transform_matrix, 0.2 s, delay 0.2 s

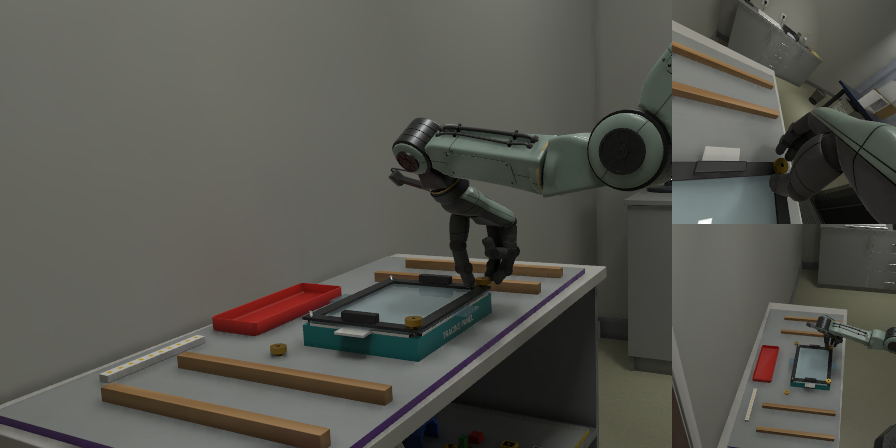R 500 -403 80, 0 -1 -100, -79 -62 0, 32, tips 19 31 149, 31 81 150, 9 82 150, -14 48 79. Base. Camera 454 878 370, 22 -96 -15, -97 -22 -6
matrix: 0.618 -0.787 0.000 0.500 -0.786 -0.618 -0.007 -0.403 0.005 0.004 -1.000 0.080; gripper: 0.032; thumb: 0.019 0.031 0.149; index: 0.031 0.081 0.150; middle: 0.009 0.082 0.150; ring: -0.014 0.048 0.079
base: 0.000 0.000 0.000

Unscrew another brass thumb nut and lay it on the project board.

matrix: 0.642 -0.767 0.000 0.501 -0.767 -0.642 -0.005 -0.402 0.003 0.003 -1.000 0.080; gripper: 0.020; thumb: 0.019 0.037 0.149; index: 0.031 0.077 0.150; middle: 0.008 0.075 0.150
